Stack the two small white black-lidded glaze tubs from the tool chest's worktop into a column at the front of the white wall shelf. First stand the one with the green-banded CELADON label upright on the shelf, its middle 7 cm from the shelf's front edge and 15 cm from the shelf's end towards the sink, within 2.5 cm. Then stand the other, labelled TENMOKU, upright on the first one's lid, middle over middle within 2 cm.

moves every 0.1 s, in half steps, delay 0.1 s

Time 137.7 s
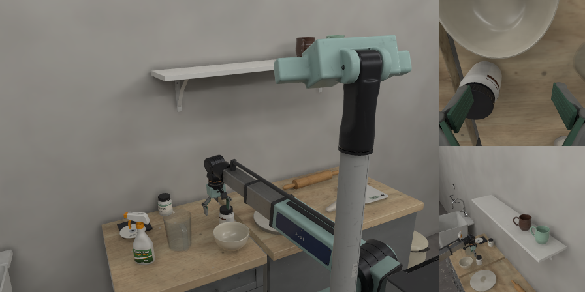C519 R489692584500600500409500459096e504638564

hold
R500494500
R500480500e500480500
R500462500e500462500
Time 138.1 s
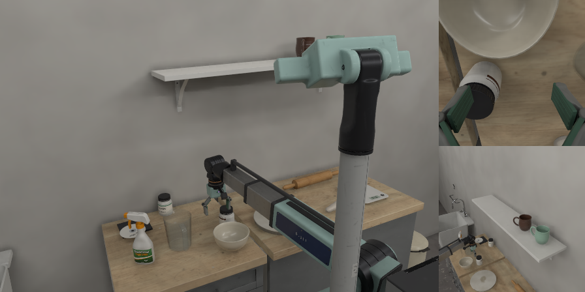C519 R489692584500600500409500459096e504638564

R500446500e500446500
R500444500e500444500
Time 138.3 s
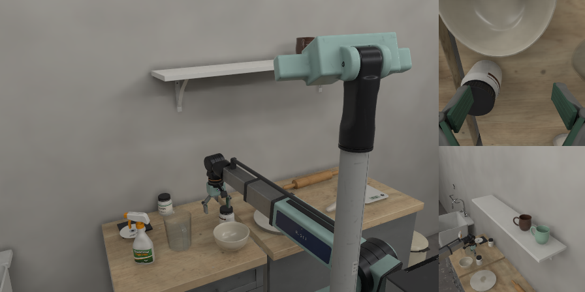C519 R489689584500600500409500459096e504635564

R500452500e500452500
R500470500e500470500
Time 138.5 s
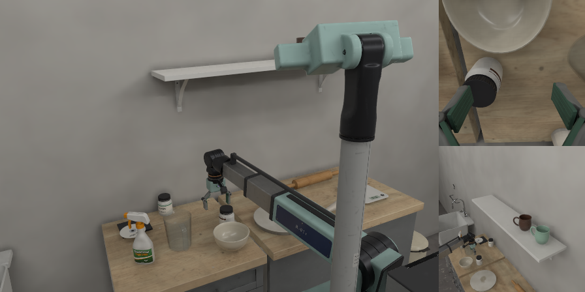C519 R489684584500600500409500459096e504630564

hold
hold
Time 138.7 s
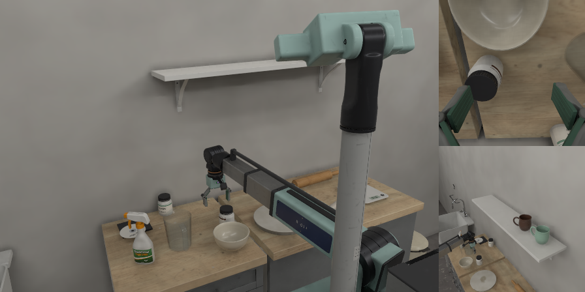C519 R490681584500600500409500459096e504627564

hold
R494496503498506502500
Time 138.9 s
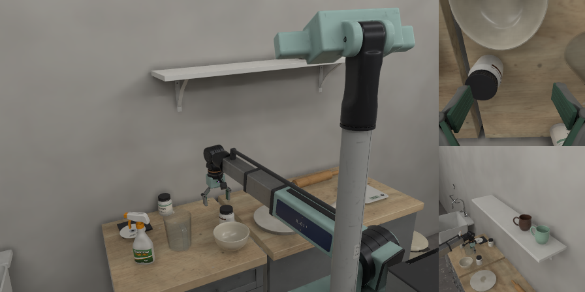C519 R489681584500600500409500459096e504627564

R487496508497512505500
R476494516493520507500
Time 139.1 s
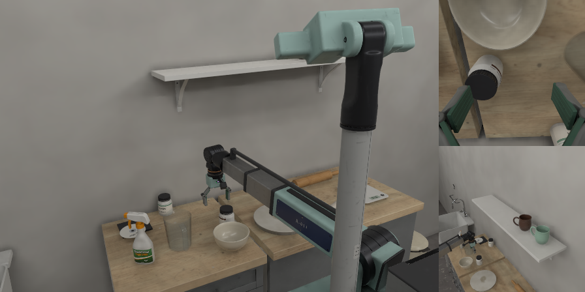C519 R489680585499600500408499460096e504626564

R469494523492528511500
R463494526490536514500
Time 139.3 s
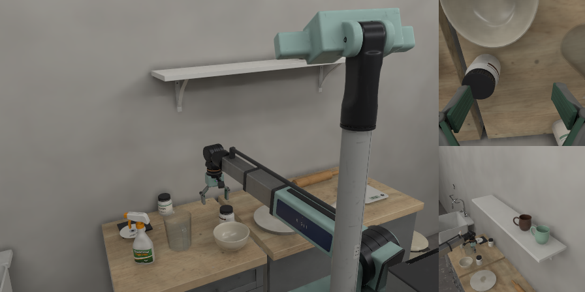C519 R487680586497600498406497466096e503626566

R460494528490540516500
R460494528488542516500
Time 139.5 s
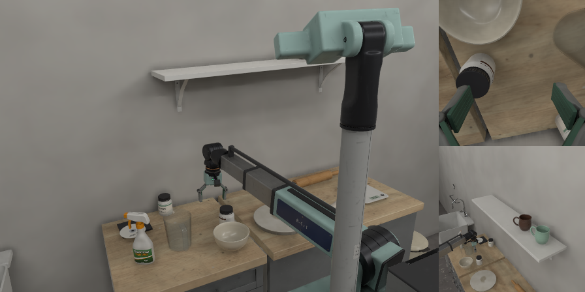C519 R484679588492600495403492477096e502626569

R460496528489542518500
R460496528489542518500
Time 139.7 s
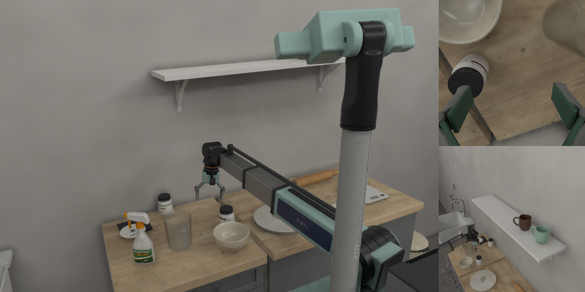C519 R480679591487599493401486489096e501625573

R461498526489542518500
R461498526486542516500
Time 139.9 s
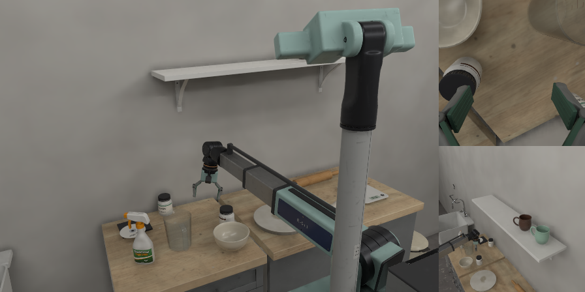C519 R477679593481598492402481502096e501626576

R463498526486544516500
R463498526488544516500
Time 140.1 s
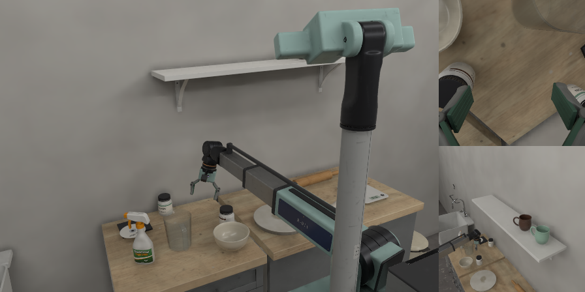C519 R473679595475596491404477516096e501626579

R463498526489544518500
R465498525489542518500
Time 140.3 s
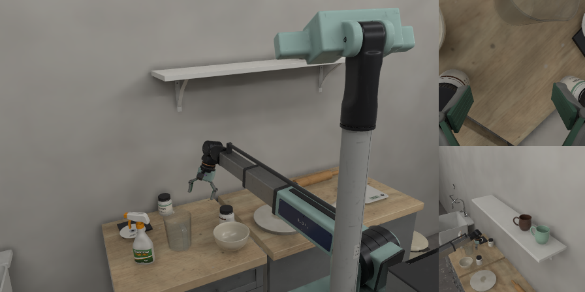C519 R470678597470595491408473529096e501627581

R465500525489542518500
R465500525488542516500
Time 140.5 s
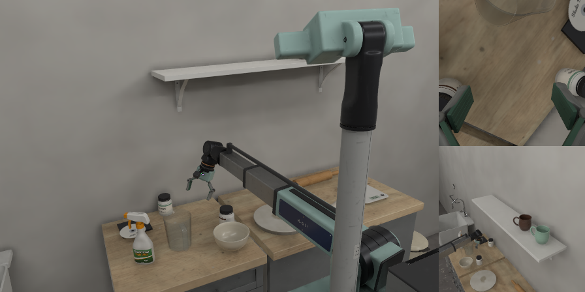C519 R467678600463593492414470542096e501627583

R465500525488542516500
R465500525489544518500
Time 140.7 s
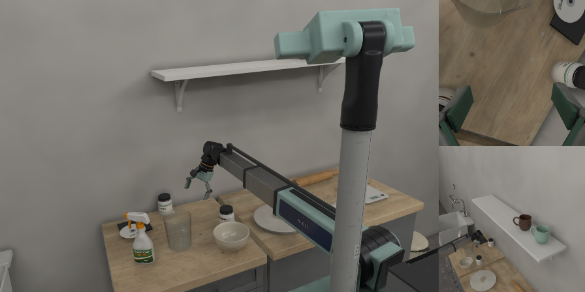C519 R464678602458591493422468553096e501629584

R465500525489544518500
R465502525489544518500
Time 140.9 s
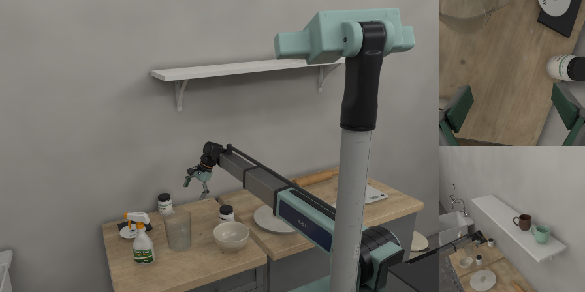C519 R461678604453588496431466564096e501630585

R465502525488542516500
R465502525488542516500
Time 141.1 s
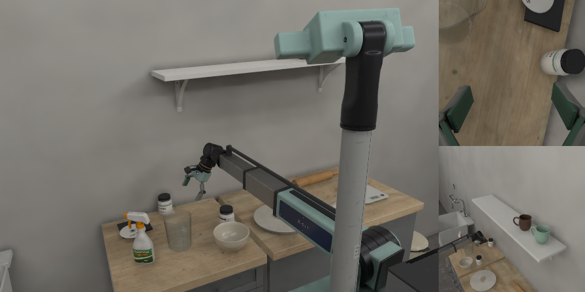C519 R458678606448586499442466574096e501631585

R467502525489542518500
R467502525489544518500
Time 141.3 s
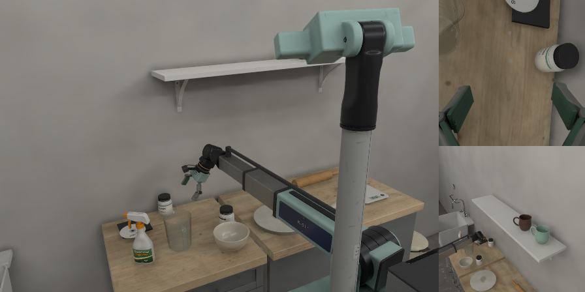C519 R455678608445583503453466582096e500632586

R467502525489544518500
R465502525488544516500
